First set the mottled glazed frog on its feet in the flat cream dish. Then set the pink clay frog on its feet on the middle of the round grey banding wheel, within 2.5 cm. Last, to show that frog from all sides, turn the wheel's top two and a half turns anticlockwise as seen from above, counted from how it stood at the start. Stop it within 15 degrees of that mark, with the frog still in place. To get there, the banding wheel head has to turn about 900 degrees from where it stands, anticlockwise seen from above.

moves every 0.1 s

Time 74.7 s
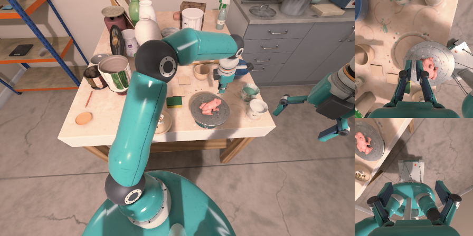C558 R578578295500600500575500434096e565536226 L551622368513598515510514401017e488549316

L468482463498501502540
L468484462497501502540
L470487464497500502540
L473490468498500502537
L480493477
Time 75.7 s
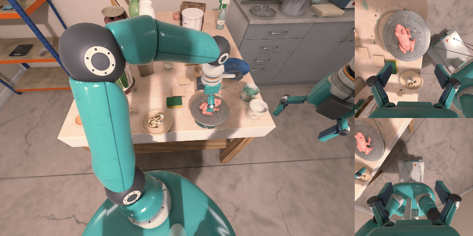C558 R578579295500600500575500434096e565535226 L532614345509599511508511401096e468536301

hold
hold
hold
hold
hold
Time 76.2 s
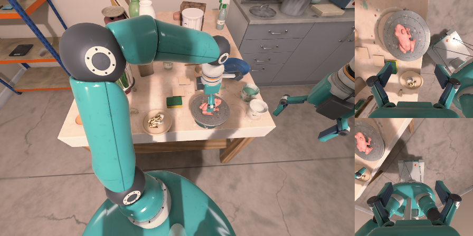C558 R578578295500600500575500434096e565535226 L532614345509599511508510401096e468536302

hold
hold
hold
hold
hold
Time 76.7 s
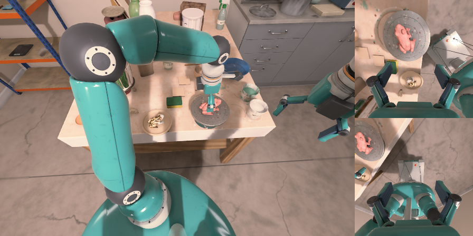C558 R578578295500600500575500434096e565535226 L532614345509599511508510401096e468536302

done
